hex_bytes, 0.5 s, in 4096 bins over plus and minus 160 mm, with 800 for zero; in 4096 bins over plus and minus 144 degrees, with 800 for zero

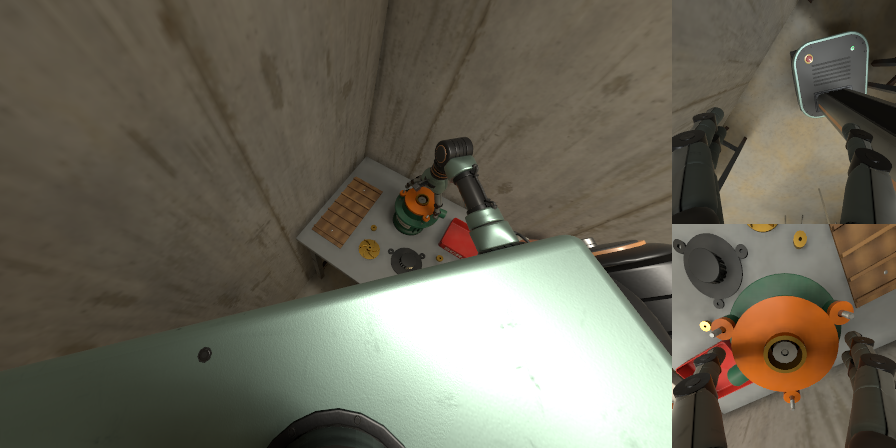R 312 688 432, 0 100 0, -46 0 89, 126, tips 0 -75 145, 12 74 147, -12 74 146. L -272 813 -107, 0 100 0, 100 0 -4, 126, tips 0 75 146, 12 -74 147, -12 -74 147. Base. Camera 867, 0 90 44, 100 0 0

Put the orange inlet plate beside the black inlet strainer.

7FB7FE84880080080009080084C7FF8007C17F28007BC7F7800800800800800800000800800800800800800800800800800800800
